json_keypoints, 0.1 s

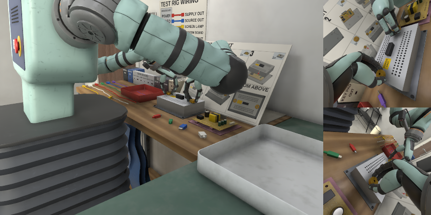R 479 -75 882, 0 -1 -100, -22 98 -1, 17, tips 12 26 104, 20 55 105, 4 54 105. L 479 76 880, -1 1 -100, -84 54 1, 16, tips 13 -24 104, 20 -53 105, 5 -53 105. Base. Camera -141 -713 1144, 56 76 -32, 80 -60 -1
{"right": {"points": [479.3, -73.9, 1001.9, 483.1, -92.4, 882.0, 475.2, -56.7, 881.8], "thumb": [11.8, 25.7, 104.3], "index": [20.0, 55.3, 105.1], "middle": [4.3, 54.3, 104.9]}, "left": {"points": [480.5, 75.6, 1000.3, 463.9, 86.2, 880.6, 494.5, 66.5, 880.1], "thumb": [13.0, -24.1, 104.0], "index": [20.1, -52.9, 104.9], "middle": [4.8, -53.3, 105.4]}, "base": [0.0, 0.0, 0.000]}

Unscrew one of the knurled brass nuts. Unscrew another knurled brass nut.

{"right": {"points": [477.7, -72.7, 1001.3, 485.0, -81.7, 881.3, 470.5, -65.0, 881.3], "thumb": [14.4, 42.3, 99.1], "index": [19.0, 47.7, 103.1], "middle": [4.6, 45.4, 101.4]}, "left": {"points": [478.7, 75.4, 999.7, 467.5, 76.9, 879.7, 489.1, 75.5, 879.6], "thumb": [13.9, -39.2, 99.4], "index": [18.5, -44.9, 102.3], "middle": [4.8, -43.0, 101.5]}}
